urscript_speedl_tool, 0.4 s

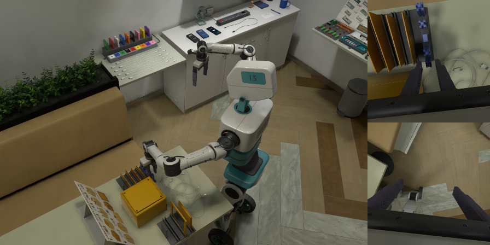R 137 1514 1860, 0 100 0, 55 0 84, 128. L -169 1811 1286, 0 100 0, 81 0 59, 34. Base. Camera 1906, 1 72 69, 100 -2 0

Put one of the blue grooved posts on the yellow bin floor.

speedl(in_tool([0.000, 0.000, 0.000, 0.00, 0.00, 0.00]), a=5) # right
rq_move(0) # right
speedl(in_tool([-0.002, 0.000, 0.044, 0.00, 0.00, 0.00]), a=5) # left
rq_move(188) # left
set_base([0.000, 0.000, 0.000])
